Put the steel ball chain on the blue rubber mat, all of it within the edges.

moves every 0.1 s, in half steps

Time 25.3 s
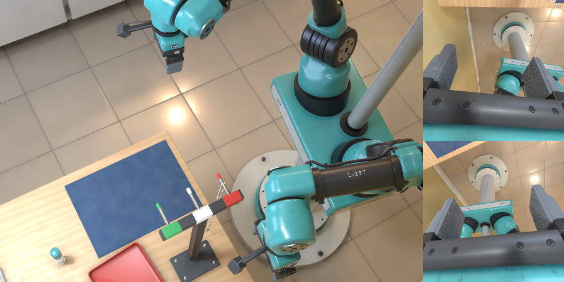C564 R495778443499600500467500594094 L554782323501600500467500594094

hold
R501500496498498501500
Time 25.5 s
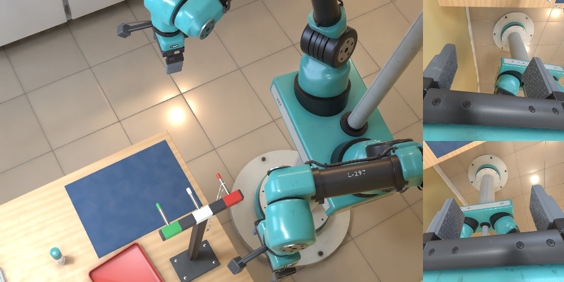C564 R495778443499600499467500594094 L554782323501600500467500594094

R503502490495496503497
R507506481493490504500
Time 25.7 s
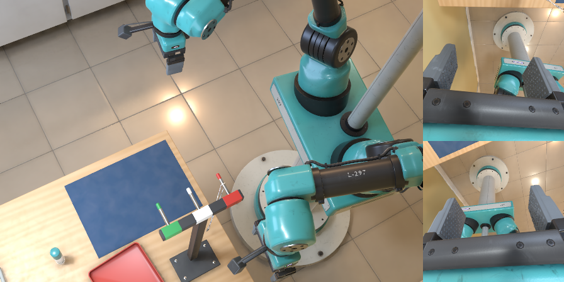C564 R496778442498600497464502593091 L554782323501600500467500594094

R512508470488482505497
R518510459483476508500
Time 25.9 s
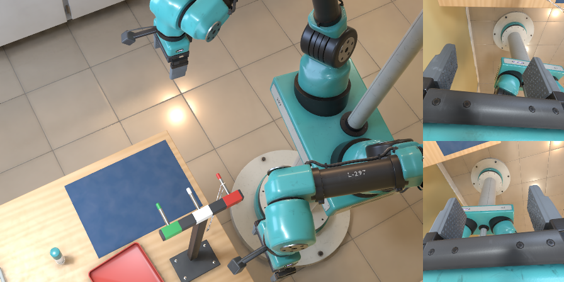C564 R498779438496600492457506590088 L554782323501600500467500594094

R521514454480474511500
R522514452480474513500
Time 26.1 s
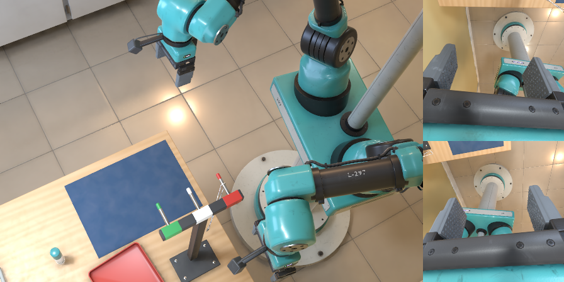C564 R500781432493598484448510585088 L554782323501600500467500594094

R522512450478472513495
R523512448478470511500
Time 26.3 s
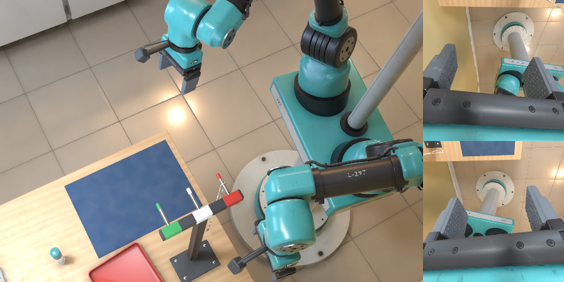C564 R502782428491597477440513579083 L554782323501600500467500594094

R522512450478472511497
R522512450478472513500
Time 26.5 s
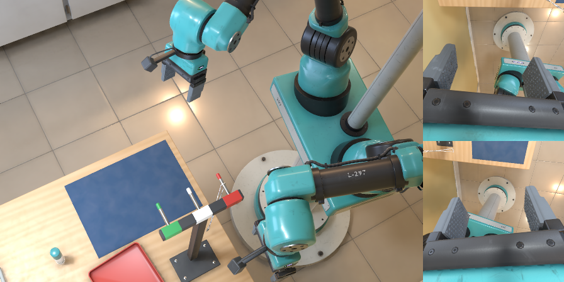C564 R505784421490593466429517569080 L554782323501600500467500594094

R522512450478472513497
R523512448478472511500
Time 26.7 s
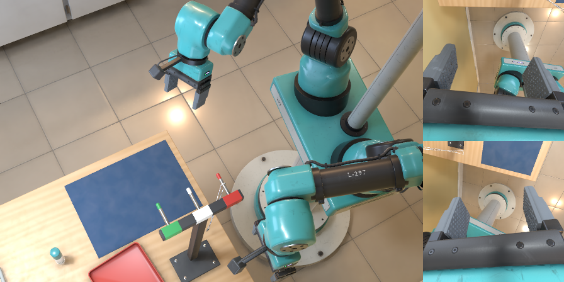C564 R507785415489590457421519559077 L554782323501600500467500594094

R523512448478470511497
R524512451478470511500
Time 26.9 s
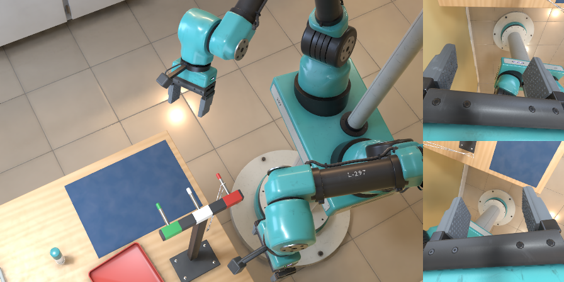C564 R510786410491586449414520548074 L554782323501600500467500594094

R524512451478472511497
R524512451478472511500
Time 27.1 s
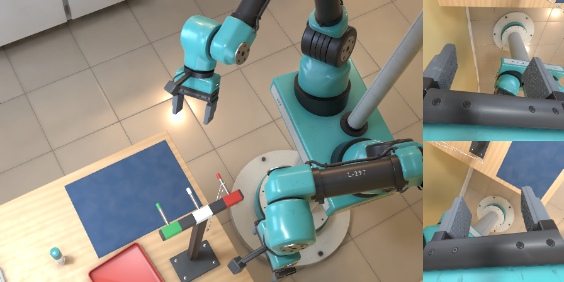C564 R513787404493581442409519537071 L554782323501600500467500594094

R524512451478472511500
R524512451478472511500
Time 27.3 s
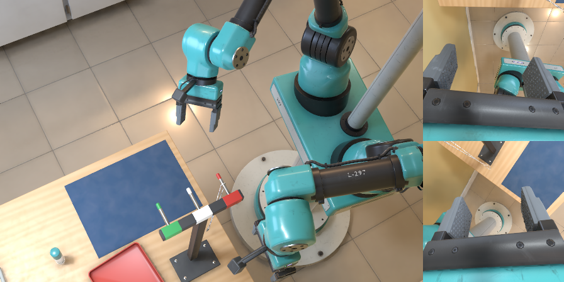C564 R515789399497576435405518525071 L554782323501600500467500594094

R526510451478470513495
R525510449478470513500
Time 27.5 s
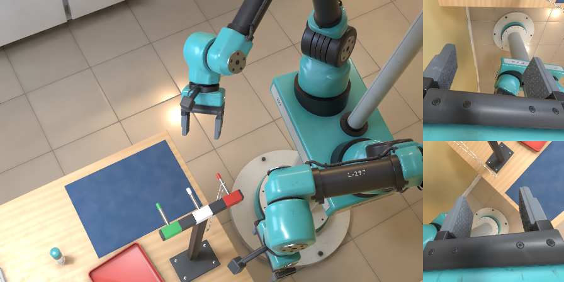C564 R518790393501570429402514513066 L554782323501600500467500594094

R526510451478472511497
R526512451478472511500
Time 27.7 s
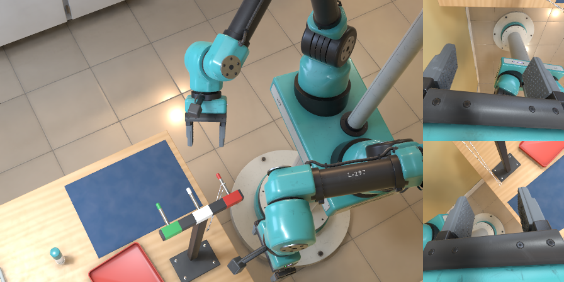C564 R521791388506564424401511502063 L554782323501600500467500594094

R526510451478470511500
R523510455479472509500
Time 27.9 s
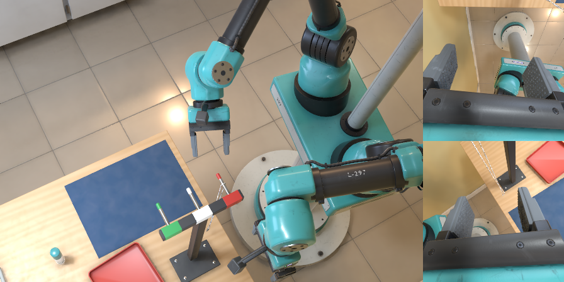C564 R524793382512559420401506490063 L554782323501600500467500594094

R521508462481476507497
R516506471486482506500
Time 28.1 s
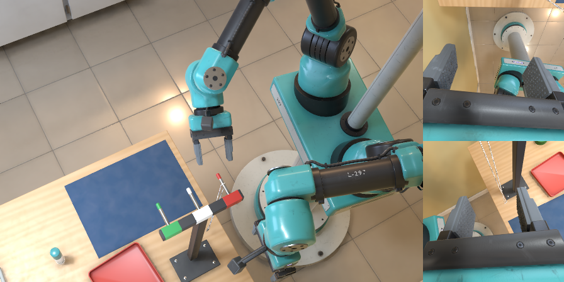C564 R526793378517554417402502481060 L554782323501600500467500594094

R511504482491488504500
R505504489495492503500
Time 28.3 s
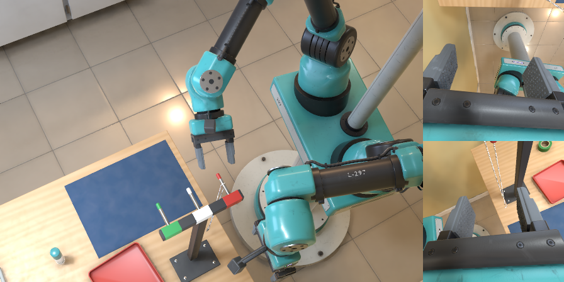C564 R527794377519552417403500478060 L554782323501600500467500594094

hold
hold
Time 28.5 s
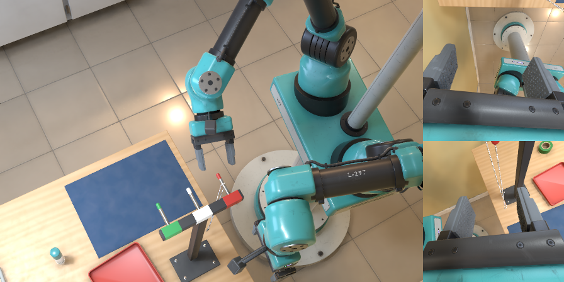C564 R527794376520551417403500477060 L554782323501600500467500594094

R500500500500500500497
R502504494500500500497
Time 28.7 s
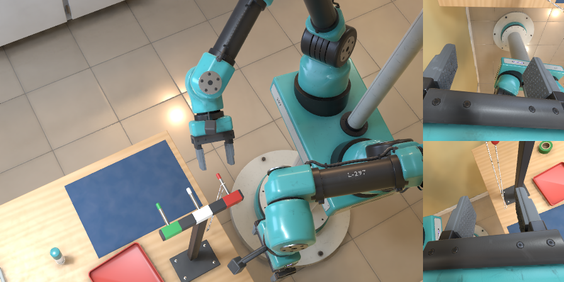C564 R527794376520551417403500477057 L554782323501600500467500594094

R502510484500500500496
R504518472
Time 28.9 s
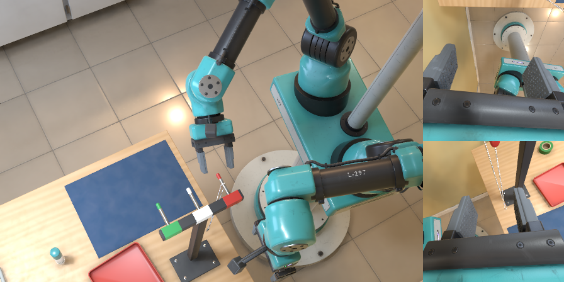C564 R528796374520551417403499477053 L554782323501600500467500594094

R505524460501500498492
R508530448
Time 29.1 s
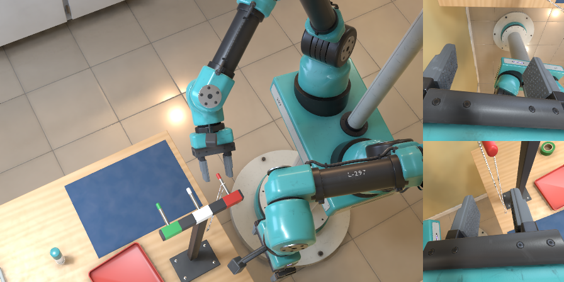C564 R528798369520551417403500477045 L554782323501600500467500594094

R510534443500502500495
R507532446
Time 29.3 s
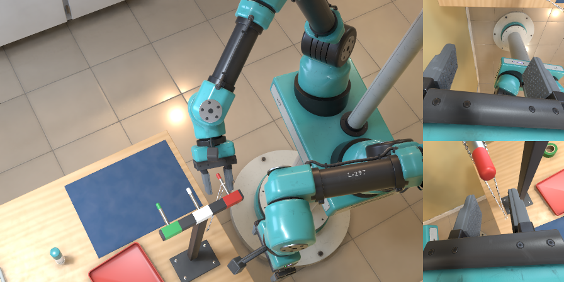C564 R529801364520552417403500477040 L554782323501600500467500594094

R506526456500500500500
R505518468
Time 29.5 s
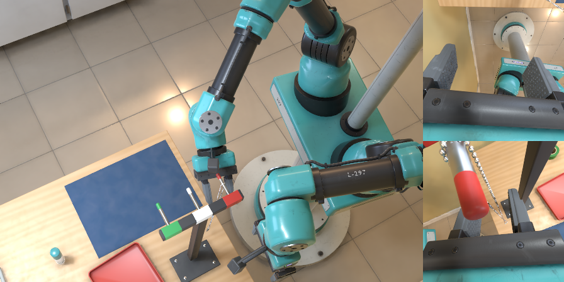C564 R530805358520552417403500477040 L554782323501600500467500594094

R503512480
R500506492
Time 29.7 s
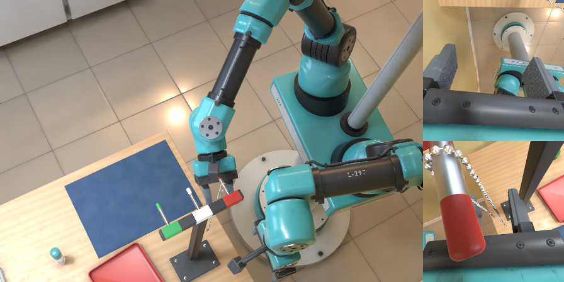C564 R530806356520552417403500477040 L554782323501600500467500594094

R501502498500500500497
R500500500500500500497
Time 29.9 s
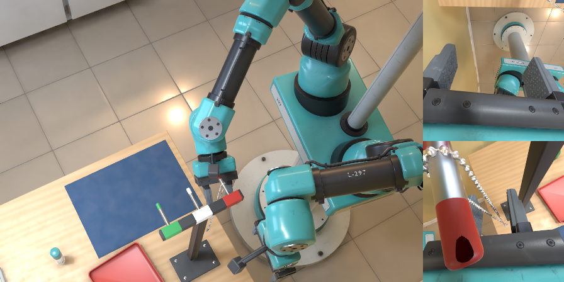C564 R530806356520552417403500477037 L554782323501600500467500594094

R500500500500500500463
hold
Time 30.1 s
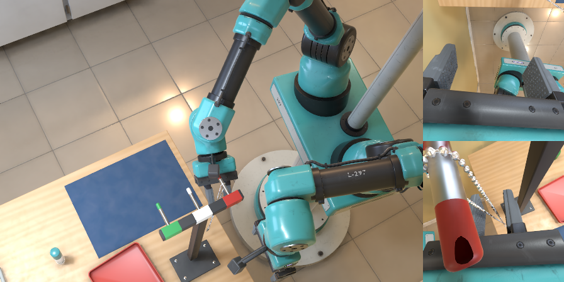C564 R530806356520552417403500477024 L554782323501600500467500594094

hold
hold
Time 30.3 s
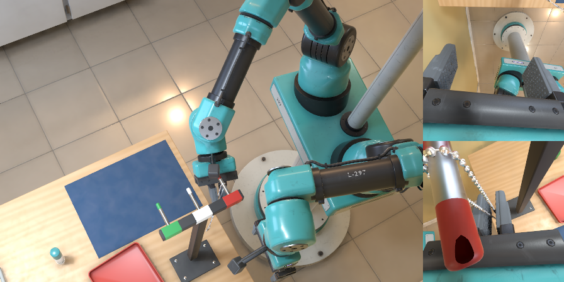C564 R530806356520552417403500477006 L554782323501600500467500594094

hold
hold
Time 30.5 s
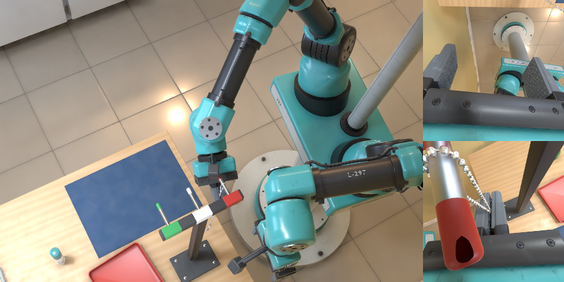C564 R530806356520552417403500477002 L554782323501600500467500594094

hold
hold
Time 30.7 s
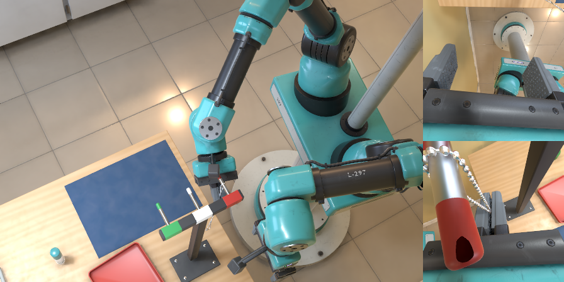C564 R530806356520552417403500477002 L554782323501600500467500594094

hold
hold
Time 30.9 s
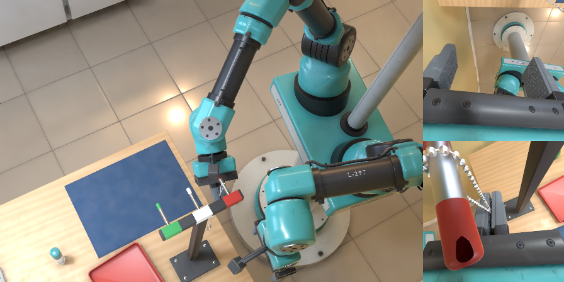C564 R530806356520552417403500477002 L554782323501600500467500594094

hold
hold
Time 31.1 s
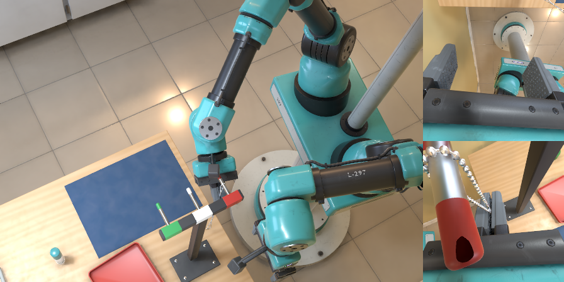C564 R530806356520552417403500477002 L554782323501600500467500594094

hold
hold
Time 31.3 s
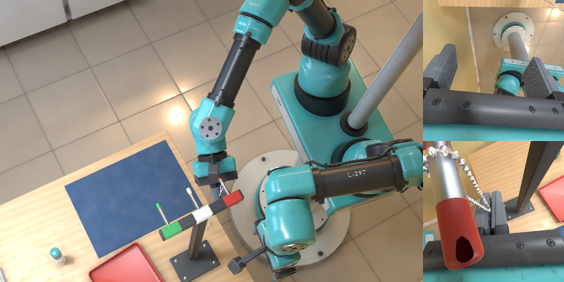C564 R530806356520552417403500477002 L554782323501600500467500594094

hold
hold
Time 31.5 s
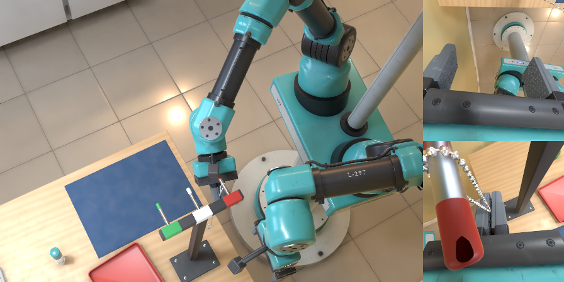C564 R530806356520552417403500477002 L554782323501600500467500594094

hold
hold
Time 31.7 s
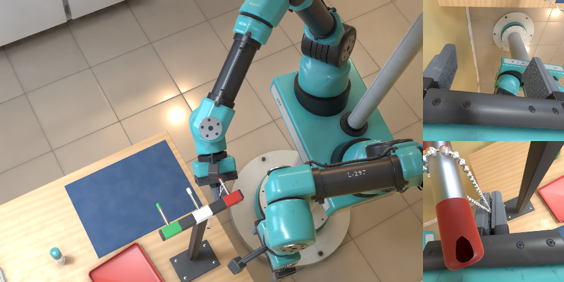C564 R530806356520552417403500477002 L554782323501600500467500594094

hold
hold
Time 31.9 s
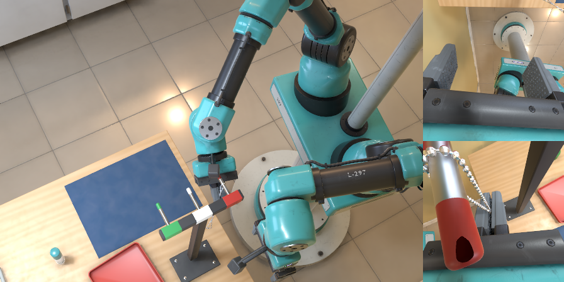C564 R530806356520552417403500477002 L554782323501600500467500594094

hold
R499498502
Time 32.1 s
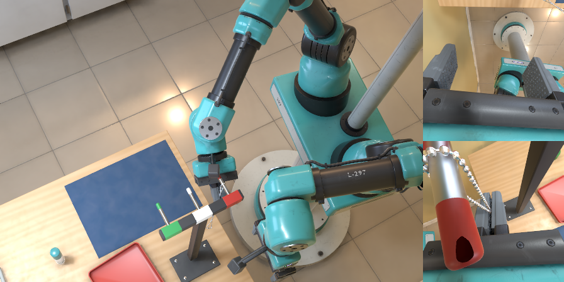C564 R530806356520552417403500477002 L554782323501600500467500594094

R496496505
R495492509502500501500
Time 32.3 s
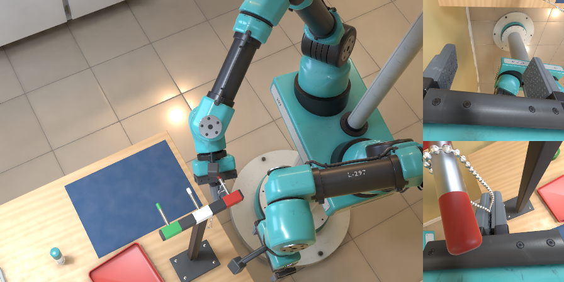C564 R530806357520552417403500477002 L554782323501600500467500594094

R494490513
R491488516502500501500
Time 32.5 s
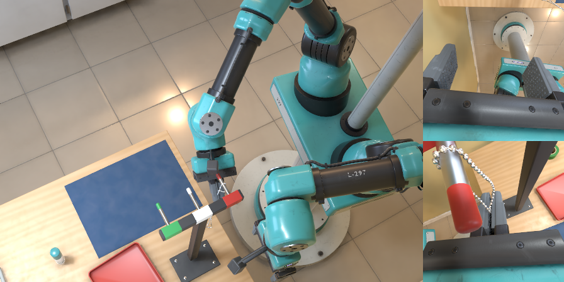C564 R529804358520552417403500477002 L554782323501600500467500594094

R488484522502500501500
R487478525504500501500
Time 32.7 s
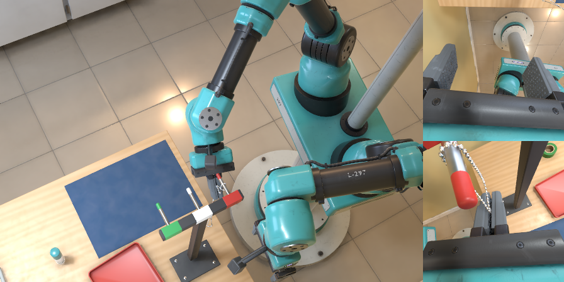C564 R528802361520553418403500477002 L554782323501600500467500594094

R484478529504500501500
R479478531504500501500
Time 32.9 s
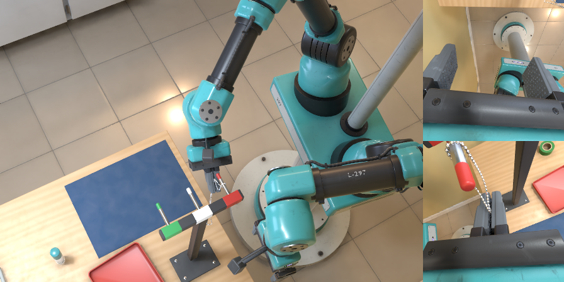C564 R526800364519555418403500477002 L554782323501600500467500594094

R476476535506500502500
R471480538508502502500
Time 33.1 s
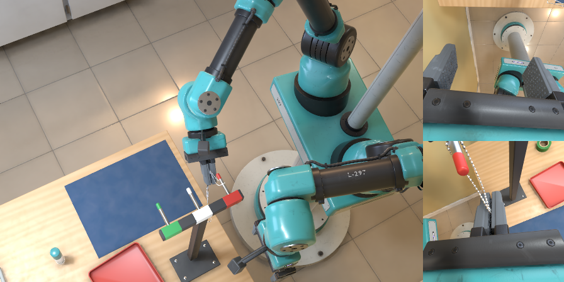C564 R523797368519557420403500477002 L554782323501600500467500594094

R467484536508504502500
R461490535508506500500
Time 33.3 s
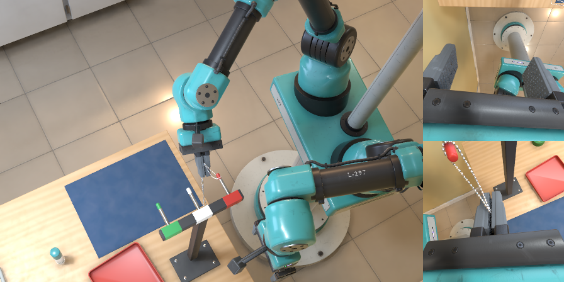C564 R519796372517559421402500479002 L554782323501600500467500594094

R457496534510506501500
R454502531512506501500
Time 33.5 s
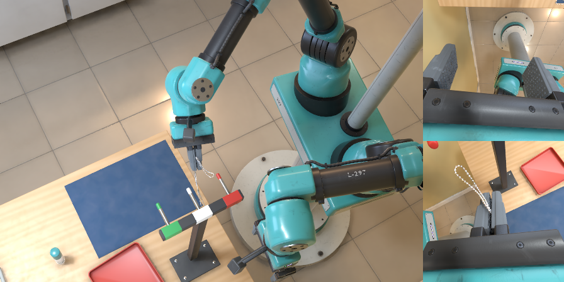C564 R514795376515562423402501481002 L554782323501600500467500594094

R451510528514508502500
R447518525516510502500
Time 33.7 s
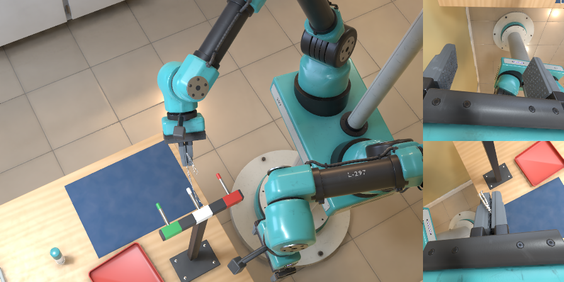C564 R508797379512567427401501485002 L554782323501600500467500594094

R446524522516512502500
R447534519516512502500
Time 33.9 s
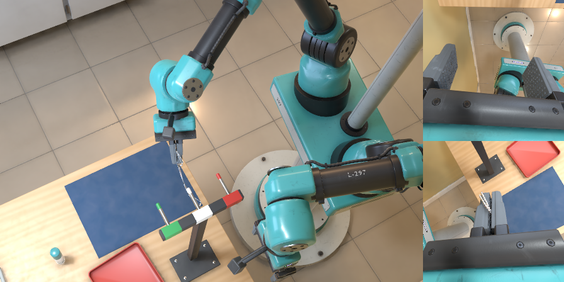C564 R502800382509571430401501489002 L554782323501600500467500594094

R448542517516512502500
R451546513516514502500
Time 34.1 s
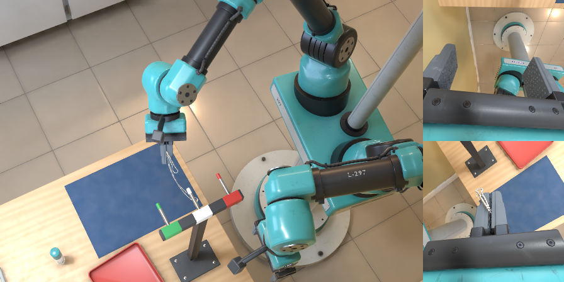C564 R498803383506574433400501492002 L554782323501600500467500594094

R455548512516514502500
R459548512516512502500
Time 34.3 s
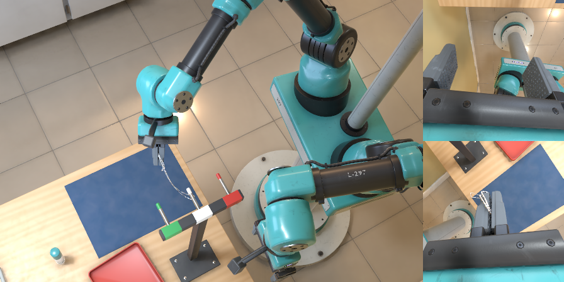C564 R491810385501579439400501499002 L554782323501600500467500594094

R466544509514510502500
R473540507512508501500
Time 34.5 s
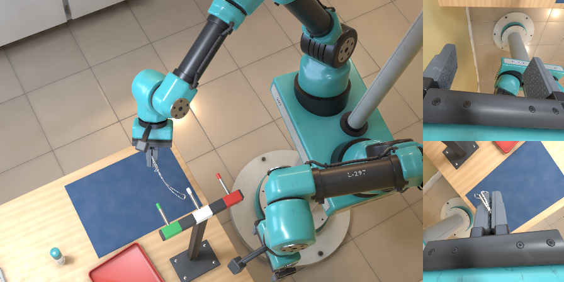C564 R488815386499582443400500502002 L554782323501600500467500594094

R479536507510508501500
R484532504510506501500
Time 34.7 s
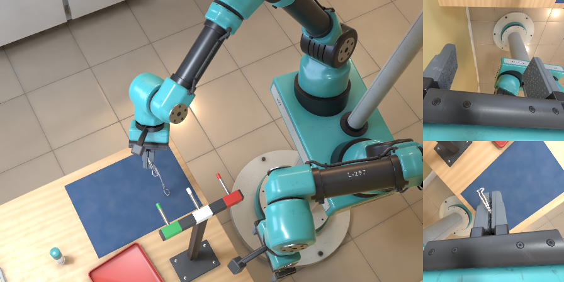C564 R486818386497584446400500505002 L554782323501600500467500594094

R489530503508506500500
R495524503506504500500
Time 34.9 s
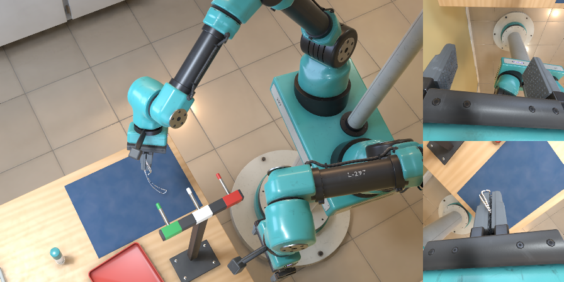C564 R485822386496586449400500507002 L554782323501600500467500594094

R499520502
R500514500502502501500
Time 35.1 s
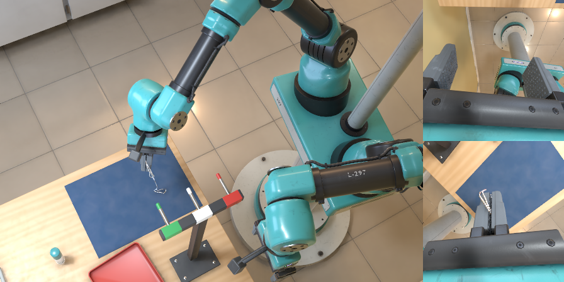C564 R485824387496586450400500507002 L554782323501600500467500594094

R500508500502502501500
R500504500
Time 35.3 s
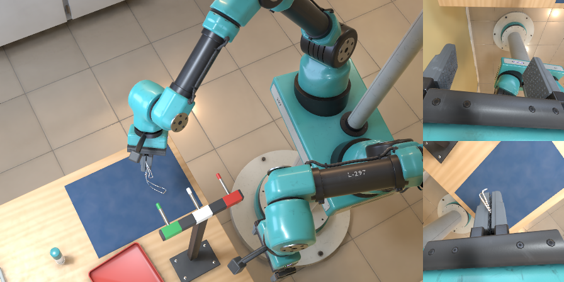C564 R485824387496587450400500508002 L554782323501600500467500594094

hold
hold
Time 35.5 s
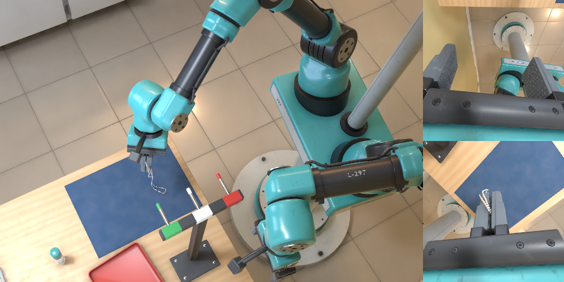C564 R484824387496587450400500508002 L554782323501600500467500594094

hold
hold
